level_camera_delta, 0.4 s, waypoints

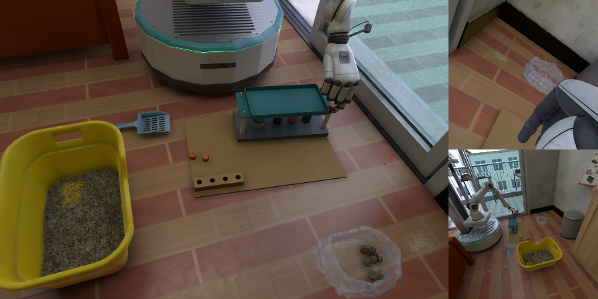R 414 711 796, 0 100 -4, 12 -4 -99, 21, tips 22 36 177, 22 94 178, 9 62 105, -14 57 94, -30 55 84. Base. Camera 895, 3 78 62, 100 -4 0

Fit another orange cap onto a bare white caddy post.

R474495492497491503498t500502500i500501500m500500499r500500500l500501499 B500500500
